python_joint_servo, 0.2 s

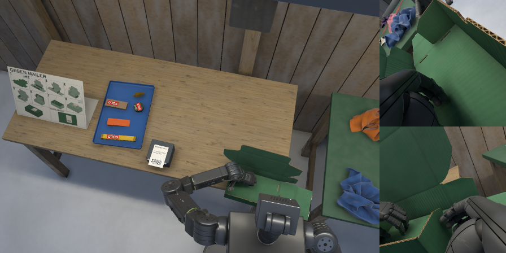R joints -53 24 -5 128 -68 9 151, 300 -130 851, 35 86 -38, 92 -38 -1, 58, tips 13 4 105, 18 75 106, 3 75 105, -10 75 102, -23 75 92. L joints 42 36 -72 111 -122 60 149, 419 29 819, 14 9 -99, 8 99 10, 39, tips 12 -13 105, 18 -65 106, 4 -66 105, -11 -66 102, -23 -67 92. Torso joints 755. Base. Camera -121 225 2594, 43 6 -90, 8 -100 -2
right.servo_j([-0.933, 0.414, -0.080, 2.234, -1.179, 0.161, 2.637])
right.gripper.move(0.058)
right.move_thumb(0.013, 0.004, 0.105)
right.move_index(0.018, 0.075, 0.106)
right.move_middle(0.003, 0.075, 0.105)
right.move_ring(-0.010, 0.075, 0.102)
right.move_little(-0.023, 0.075, 0.092)
left.servo_j([0.740, 0.630, -1.262, 1.940, -2.129, 1.042, 2.599])
left.gripper.move(0.039)
left.move_thumb(0.012, -0.013, 0.105)
left.move_index(0.018, -0.065, 0.106)
left.move_middle(0.004, -0.066, 0.105)
left.move_ring(-0.011, -0.066, 0.102)
left.move_little(-0.023, -0.067, 0.092)
torso.move(0.755)
base.move(0.000, 0.000, 0.000)

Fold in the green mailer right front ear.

right.servo_j([-0.917, 0.429, -0.106, 2.245, -1.206, 0.123, 2.658])
right.move_thumb(0.013, 0.005, 0.105)
right.move_index(0.018, 0.075, 0.105)
right.move_middle(0.003, 0.074, 0.105)
right.move_little(-0.023, 0.076, 0.091)
left.servo_j([0.736, 0.619, -1.273, 1.919, -2.152, 1.043, 2.601])
left.gripper.move(0.046)
left.move_thumb(0.013, -0.014, 0.105)
left.move_index(0.018, -0.080, 0.106)
left.move_ring(-0.011, -0.067, 0.102)
torso.move(0.754)
